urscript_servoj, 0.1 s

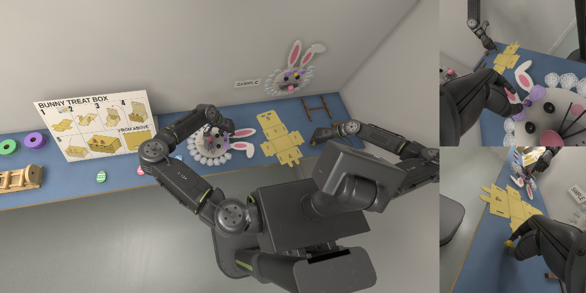R joints 81 87 -111 110 118 -40 -69, 377 -336 25, 0 0 -100, 36 93 0, 4, tips 13 28 104, 13 52 105, 6 37 53, -8 34 48, -18 34 43. L joints 86 46 -103 97 120 -53 -68, 469 109 79, 2 -2 -100, 24 97 -1, 13, tips 13 -21 104, 13 -57 105, 6 -37 62, -9 -33 55, -18 -33 50. Torso joints 760. Base. Camera 20 296 1019, 39 -14 -91, -20 -98 7
servoj([1.4190, 1.5269, -1.9411, 1.9222, 2.0602, -0.7046, -1.2087]) # right
rq_move(242) # right
set_thumb([0.013, 0.028, 0.104]) # right
set_index([0.013, 0.052, 0.105]) # right
set_middle([0.006, 0.037, 0.053]) # right
set_ring([-0.008, 0.034, 0.048]) # right
set_little([-0.018, 0.034, 0.043]) # right
servoj([1.4956, 0.7946, -1.7984, 1.6933, 2.0988, -0.9270, -1.1880]) # left
rq_move(213) # left
set_thumb([0.013, -0.021, 0.104]) # left
set_index([0.013, -0.057, 0.105]) # left
set_middle([0.006, -0.037, 0.062]) # left
set_ring([-0.009, -0.033, 0.055]) # left
set_little([-0.018, -0.033, 0.050]) # left
set_torso([0.760])
set_base([0.000, 0.000, 0.0000])

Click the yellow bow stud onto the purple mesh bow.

servoj([1.4481, 1.5584, -1.9052, 1.9561, 2.0380, -0.7606, -1.1591]) # right
rq_move(255) # right
set_thumb([0.014, 0.038, 0.101]) # right
set_index([0.015, 0.041, 0.102]) # right
set_ring([-0.008, 0.035, 0.048]) # right
set_little([-0.018, 0.035, 0.043]) # right
rq_move(212) # left
set_index([0.013, -0.058, 0.105]) # left
set_middle([0.006, -0.036, 0.061]) # left
set_ring([-0.009, -0.034, 0.055]) # left
